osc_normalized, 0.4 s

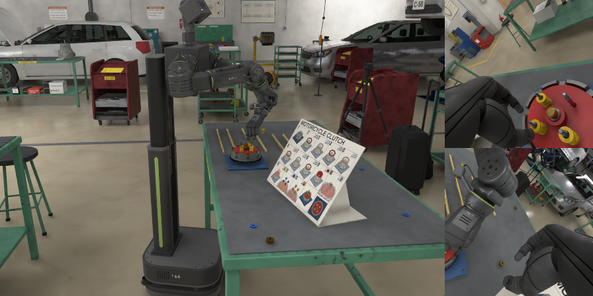R 455 -296 1137, 0 0 -100, 64 77 0, 15, tips 13 20 104, 13 58 105, 5 36 62, -8 34 55, -18 33 50. L 387 -192 976, 0 0 -100, 50 87 0, 16, tips 13 -19 104, 13 -58 106, 5 -37 55, -8 -34 50, -19 -34 45. Base. Camera 525 -1947 1504, -15 94 -31, 99 15 0

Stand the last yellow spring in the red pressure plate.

[0.000, 0.000, 0.000, 0.000, 0.000, 0.000, 0.64, 0.000, 0.000, 0.000, 0.000, 0.000, 0.000, 0.000, 0.000, 0.000, 0.000, 0.000, 0.000, 0.000, 0.000, 0.000, -0.005, 0.001, 0.033, 0.000, 0.000, 0.000, 0.64, 0.000, 0.000, 0.000, 0.000, 0.000, 0.000, 0.000, -0.002, 0.025, 0.003, 0.002, 0.017, 0.006, 0.007, 0.021, 0.000, 0.000, 0.000]
